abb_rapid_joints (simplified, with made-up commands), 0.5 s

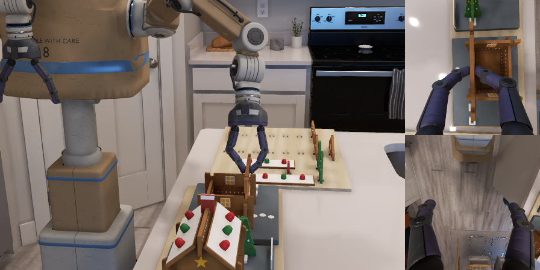R joints 126 -13 -105 79 -73 39 93, 347 7 290, 0 0 -100, 0 100 0, 126, tips 0 -74 146, 0 74 147. L joints 115 18 124 98 56 -8 -114, 413 557 150, 47 3 -88, 2 -100 -2, 2, tips 0 10 145, 0 -9 146. Torso joints 651. Base. Camera 1588 616 604, -94 -13 -30, -13 99 -2
T_ROB_R: MoveAbsJ [126.5,-12.7,-105.5,79.0,-73.2,39.1,92.7], v10, fine, tool0;
T_ROB_R: g_MoveTo 126.1;
T_ROB_R: Set_thumb [0.0,-74.4,146.1];
T_ROB_R: Set_index [0.0,73.6,146.7];
T_ROB_L: MoveAbsJ [114.8,17.6,123.9,97.9,56.2,-8.1,-114.0], v10, fine, tool0;
T_ROB_L: g_MoveTo 1.9;
T_ROB_L: Set_thumb [0.0,9.6,145.5];
T_ROB_L: Set_index [0.0,-8.9,146.5];
Set_torso [651.4];
Set_base [0.0,0.0,0.0];

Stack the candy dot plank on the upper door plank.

T_ROB_L: MoveAbsJ [113.9,17.2,124.4,98.2,55.6,-9.3,-114.0], v10, fine, tool0;
T_ROB_L: g_MoveTo 0.0;
T_ROB_L: Set_thumb [0.0,1.7,141.9];
T_ROB_L: Set_index [0.0,3.1,140.8];
